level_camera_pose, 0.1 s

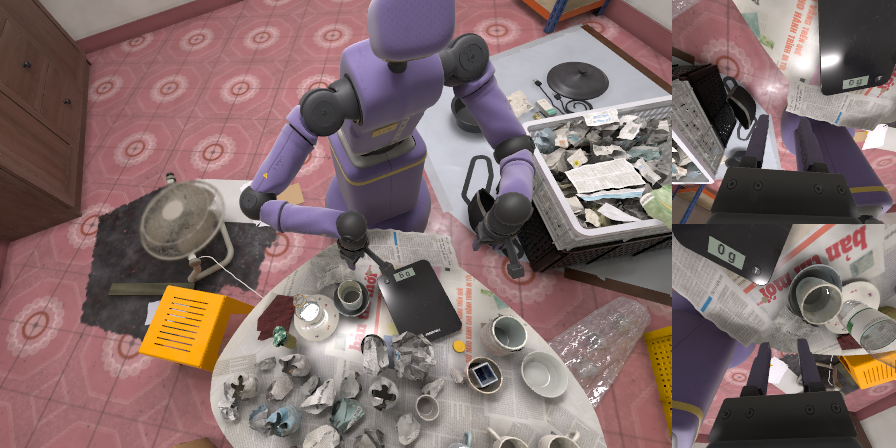R -50 762 294, -2 100 -3, -58 -4 -81, 30. L 261 740 306, 0 100 0, -100 0 1, 34. Camera 944, -12 88 46, 99 13 0
R487690323498600497442496419030 L565685326500600500400500501034

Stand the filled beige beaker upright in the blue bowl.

done
